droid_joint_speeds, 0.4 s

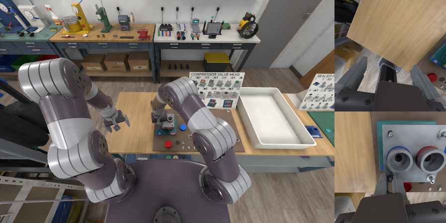R joints -34 43 20 88 0 29 24, 416 51 126, 0 0 -100, 18 -98 0, 14. L joints 18 15 21 121 0 22 4, 352 282 215, 1 0 -100, 37 -93 0, 94. Torso joints 850. Base. Head 0 55. Camera 15 2 855, 57 0 -82, 0 -100 0

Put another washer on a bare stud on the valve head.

[0.00, 0.00, 0.00, 0.00, 0.00, 0.01, 0.00, 0.69, 0.00, 0.00, 0.00, 0.00, 0.00, 0.00, 0.00, 0.00, 0.000, 0.000, 0.000, 0.000, 0.00, 0.00]
